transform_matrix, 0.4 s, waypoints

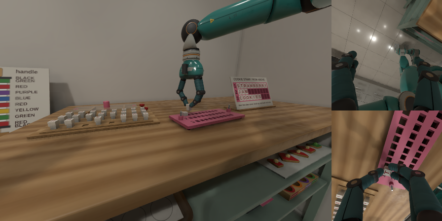R 387 -428 62, -2 1 -100, -100 -2 2, 12, tips 0 -15 144, 12 12 145, -12 15 146. L 289 332 258, 0 0 -100, 0 -100 0, 126, tips 0 75 145, 12 -74 147, -12 -74 147. Base. Head -46 14. Camera 163 -67 135, 68 -70 -24, -72 -70 0
right matrix: 0.024 -0.999 -0.024 0.387 -1.000 -0.024 0.008 -0.428 -0.009 0.024 -1.000 0.062; gripper: 0.012; thumb: 0.000 -0.015 0.144; index: 0.012 0.012 0.145; middle: -0.012 0.015 0.146
left matrix: 1.000 0.001 0.001 0.289 0.001 -1.000 0.000 0.332 0.001 0.000 -1.000 0.258; gripper: 0.126; thumb: 0.000 0.075 0.145; index: 0.012 -0.074 0.147; middle: -0.012 -0.074 0.147
base: 0.000 0.000 0.000
head: -0.800 0.245

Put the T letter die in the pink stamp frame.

right matrix: 0.032 -0.999 -0.024 0.387 -0.999 -0.033 0.007 -0.429 -0.008 0.024 -1.000 0.057; gripper: 0.000; thumb: 0.000 -0.012 0.143; middle: -0.012 0.011 0.145
